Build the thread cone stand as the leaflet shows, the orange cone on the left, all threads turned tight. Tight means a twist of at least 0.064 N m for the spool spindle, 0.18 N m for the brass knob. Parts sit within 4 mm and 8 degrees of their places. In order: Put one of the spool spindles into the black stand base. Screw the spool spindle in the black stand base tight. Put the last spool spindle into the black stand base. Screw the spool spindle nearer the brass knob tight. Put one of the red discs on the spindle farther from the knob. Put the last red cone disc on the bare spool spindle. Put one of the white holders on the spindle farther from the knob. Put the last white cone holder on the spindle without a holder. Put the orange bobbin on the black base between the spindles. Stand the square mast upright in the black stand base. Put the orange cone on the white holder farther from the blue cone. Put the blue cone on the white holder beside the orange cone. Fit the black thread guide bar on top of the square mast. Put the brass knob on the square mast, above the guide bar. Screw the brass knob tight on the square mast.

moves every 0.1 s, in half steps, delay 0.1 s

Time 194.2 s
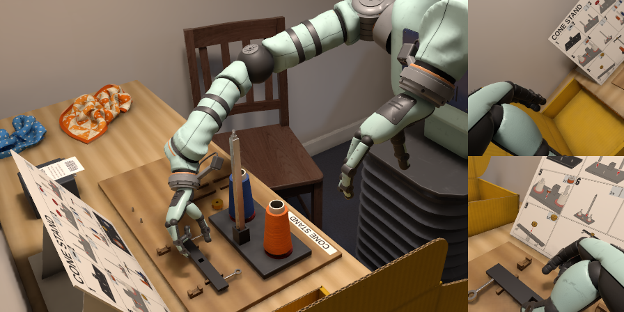C533 R471669434543581461432500426027t513512604i513567605m505536562e507613528 L541595384500600500589500547080t513510603i518411604m503410605e629573368

R504496502
hold
hold
hold
R505496501
hold
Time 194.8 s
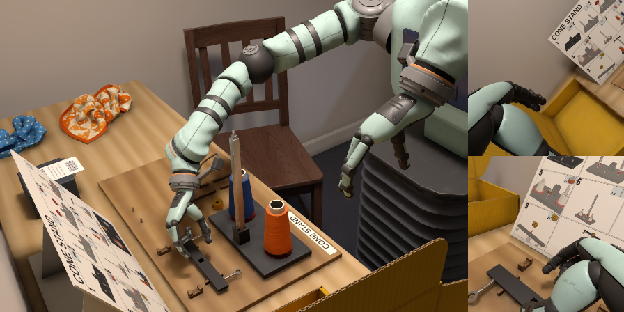C533 R472669434543581460432499426028t513512604i513567605m505536562e507614528 L541595384500600500589500547080t513510603i518411604m503410605e629573368

hold
hold
R502516503499500498500t500504500i500495500
R501536506t500505500i500496500
R502538503t500502500i500498500
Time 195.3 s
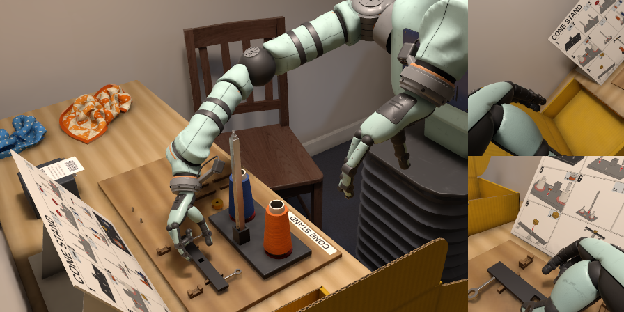C533 R472672434543581460432500426025t513513604i513565605m505536562e507615527 L541595384500600500589500547080t513510603i518411604m503410605e629573368

R501530502t500503500i500497500
R502518503t501509499i501491499m500500498
R504504502t500503500i500497500m500501500
Rt500499500i500501500
Rt499500500i499500500m500500501
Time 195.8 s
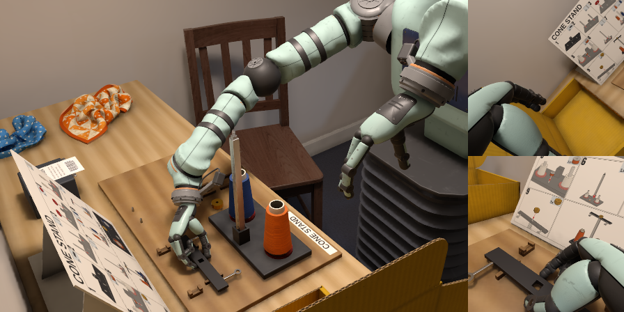C533 R472678434543581460432500426016t513520604i513559605m505537562e510620525 L541595384500600500589500547080t513510603i518411604m503410605e629573368

Rt500504500i500496500
Rt500504500i500496500
Rt500504500i500496500
Rt500504500i500496500
Rt500503499i500497499
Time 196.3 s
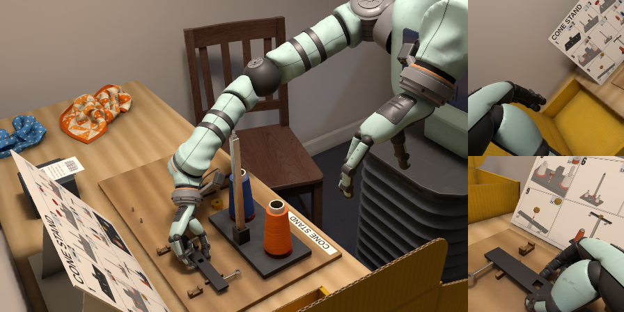C533 R472678434543581460432500426013t513521604i513557605m505536562e510620525 L541595384500600500589500547080t513510603i518411604m503410605e629573368

Rt500509498i501491498m500500498
Rt501515496i502486496m500500497
Rt501515496i502486496
Rt502516495i502485495m500500497
Ri502485495m500500497
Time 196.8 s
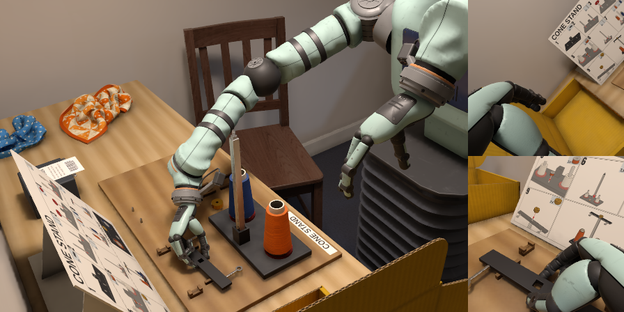C533 R472678434543581460432500426010t513523604i513555605m506536560e510620525 L541595384500600500589500547080t513510603i518411604m503410605e629573368

hold
Rm500500497
hold
hold
R502494503m500500498
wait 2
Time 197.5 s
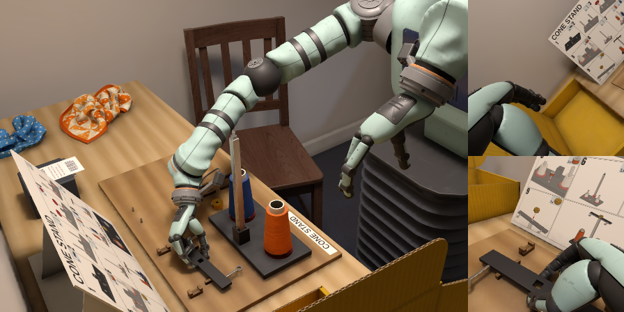C533 R472678434543581460432500426010t513524604i513555605m506537555e510620525 L541595384500600500589500547080t513510603i518411604m503410605e629573368

Rm500501499
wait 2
R502492503
R502486503
R502476503
R502468503
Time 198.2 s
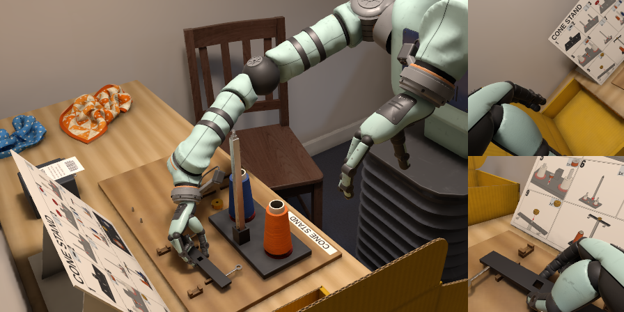C533 R472676434543581460432500426010t513524604i513555605m506537553e510620525 L541595384500600500589500547080t513510603i518411604m503410605e629573368

R504456502
R505444504e486460512
R504424502500502500500e483446514
R504408502e482440517
R505402504e484438516
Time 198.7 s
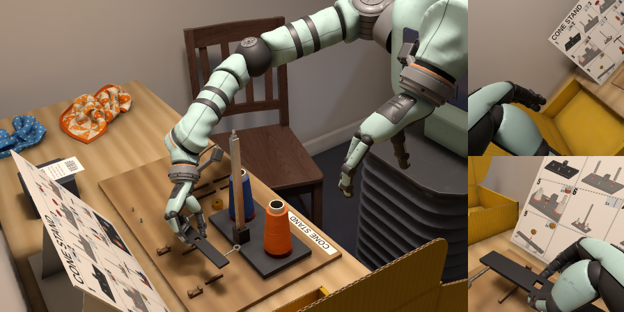C533 R472661434543581459431500427010t513524604i513555605m506537553e506610530 L541595384500600500589500547080t513510603i518411604m503410605e629573368

R502396503499500498500e490436510
R502392503499502498500
R502392503
R505394504
R507396505498502501500
